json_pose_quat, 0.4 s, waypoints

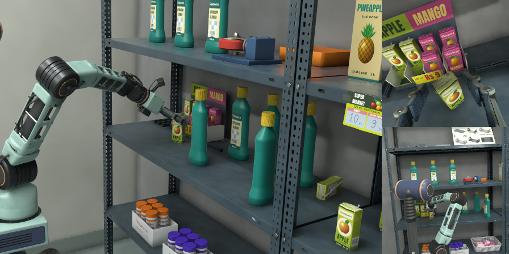R 645 57 92, 83 9 -55, 7 -100 -6, 76. Base. Camera -264 -1479 532, 52 82 -25, 85 -53 3
{"arm": {"position": [0.645, 0.057, 0.092], "rotation": [0.044, -0.881, -0.014, -0.470], "gripper": 0.076}, "base": [0.000, 0.000, 0.000]}

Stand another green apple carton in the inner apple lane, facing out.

{"arm": {"position": [0.640, 0.050, 0.097], "rotation": [0.136, -0.822, -0.229, -0.503]}}
